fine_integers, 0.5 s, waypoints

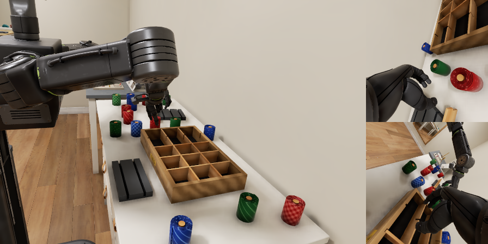R 437 1 152, 26 2 -97, -1 100 2, 42, tips 12 12 105, 20 67 105, 5 67 105, -8 34 56, -18 33 50. L 552 285 113, 14 22 -96, -82 58 1, 32, tips 13 -17 104, 20 -61 105, 5 -61 105, -8 -33 55, -18 -33 50. Base. Camera 204 -827 488, 36 86 -36, 93 -36 9
43717,64,15173,-138,28795,329,4207,1250,1216,10464,2010,6696,10511,483,6669,10493,-805,3419,5568,-1804,3300,5029,55189,28523,11262,-13311,25792,1978,3179,1270,-1705,10413,2017,-6144,10507,513,-6143,10489,-848,-3344,5542,-1790,-3281,4966,0,0,0

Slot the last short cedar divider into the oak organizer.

42840,3388,17547,-163,28761,104,4165,1257,1224,10466,2006,6703,10509,480,6663,10497,-807,3416,5502,-1771,3300,4962,55459,43263,9808,-18621,22642,2460,3149,1299,-1713,10388,2008,-6103,10486,556,-6140,10469,-858,-3346,5494,-1750,-3245,4924,5,9,-1
